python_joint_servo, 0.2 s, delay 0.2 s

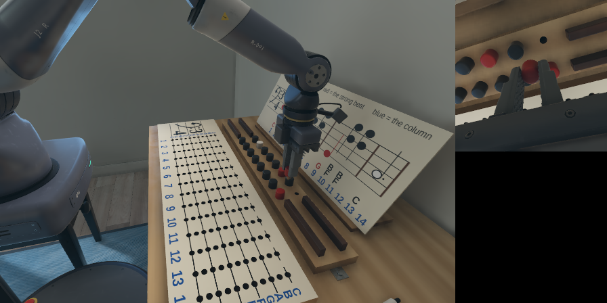R joints 7 60 58 -1 62 -6, 639 -72 62, -1 -1 -100, -2 -100 1, 20. Torso joints 506. Base. Camera 359 -481 383, 25 83 -50, 96 -28 1
arm.servo_j([0.121, 1.055, 1.013, -0.010, 1.077, -0.098])
arm.gripper.move(0.020)
torso.move(0.506)
base.move(0.000, 0.000, 0.000)

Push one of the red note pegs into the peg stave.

arm.servo_j([-0.025, 0.930, 1.260, -0.009, 0.958, 0.048])
arm.gripper.move(0.000)
